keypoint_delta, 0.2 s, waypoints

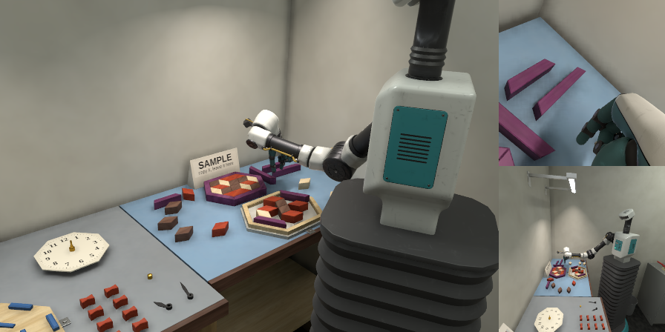R 119 653 1512, -3 100 -3, 68 4 74, 15, tips 15 26 124, 15 68 125, 6 43 74, -10 40 66, -21 39 59. Base. Camera 730, 1 39 92, 100 -2 0

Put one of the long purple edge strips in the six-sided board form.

R494502501504501504498501497t500500500i500501500m500500500l500500500 B531497501
